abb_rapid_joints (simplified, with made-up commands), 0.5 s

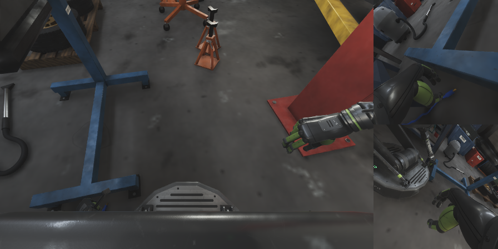R joints 42 96 -58 114 -54 65 96, 293 -354 527, 1 0 -100, -1 100 0, 40, tips 15 19 124, 24 75 126, 6 75 125, -10 40 66, -21 39 60. L joints -26 12 12 69 -33 -31 90, 167 459 92, 1 0 -100, -41 -91 0, 27, tips 15 -25 124, 25 -67 127, 7 -67 125, -10 -41 64, -22 -40 57. Torso joints 27. Base. Head 0 57. Camera 88 -1 982, 54 0 -84, 0 -100 0
T_ROB_R: MoveAbsJ [42.3,95.7,-57.8,114.4,-54.3,65.4,96.3], v10, fine, tool0;
T_ROB_R: g_MoveTo 40.4;
T_ROB_R: Set_thumb [15.1,19.2,124.4];
T_ROB_R: Set_index [24.1,74.7,125.6];
T_ROB_R: Set_middle [6.0,74.5,125.4];
T_ROB_R: Set_ring [-9.8,39.8,66.0];
T_ROB_R: Set_little [-21.0,38.7,59.9];
T_ROB_L: MoveAbsJ [-26.0,12.4,11.8,69.1,-32.8,-31.0,89.5], v10, fine, tool0;
T_ROB_L: g_MoveTo 26.8;
T_ROB_L: Set_thumb [14.5,-25.3,124.3];
T_ROB_L: Set_index [25.3,-67.4,126.9];
T_ROB_L: Set_middle [6.7,-66.7,125.5];
T_ROB_L: Set_ring [-9.8,-41.2,63.8];
T_ROB_L: Set_little [-21.5,-40.2,56.8];
Set_torso [26.6];
Set_base [0.0,0.0,0.0];
Set_head [0.0,57.2];

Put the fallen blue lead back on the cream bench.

T_ROB_R: MoveAbsJ [42.3,95.7,-57.8,114.4,-54.3,65.3,96.3], v10, fine, tool0;
T_ROB_R: g_MoveTo 40.5;
T_ROB_R: Set_thumb [15.3,18.4,124.4];
T_ROB_R: Set_index [24.2,74.7,125.6];
T_ROB_R: Set_middle [6.0,74.5,125.5];
T_ROB_R: Set_ring [-9.9,39.9,65.5];
T_ROB_R: Set_little [-20.6,38.6,60.0];
T_ROB_L: MoveAbsJ [-17.7,11.6,10.7,50.7,-49.1,-24.3,106.7], v150, fine, tool0;
T_ROB_L: g_MoveTo 31.6;
T_ROB_L: Set_thumb [15.5,-23.4,124.2];
T_ROB_L: Set_index [24.1,-70.0,125.7];
T_ROB_L: Set_middle [6.3,-69.9,125.7];
T_ROB_L: Set_ring [-9.8,-40.1,65.7];
T_ROB_L: Set_little [-21.7,-39.1,59.1];
Set_base [0.0,0.1,0.0];
